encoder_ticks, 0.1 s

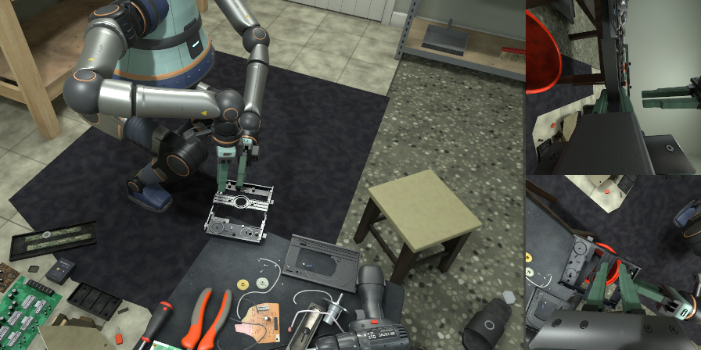R joints 100 66 -107 100 89 -88 0, 420 -381 84, -6 -11 -99, -55 83 -5, 20. L joints 58 -16 -110 49 81 18 81, 441 -317 14, 31 -94 -16, 3 -15 99, 20. Torso joints 8. Camera 766 -1006 865, -24 64 -73, 92 39 4
3181,2800,832,3182,3064,1051,2047,20,2713,1869,797,2605,2973,2252,2964,20,8

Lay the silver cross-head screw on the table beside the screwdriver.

3162,2799,851,3224,3079,1091,2244,20,2713,1869,796,2604,2972,2255,2966,0,8
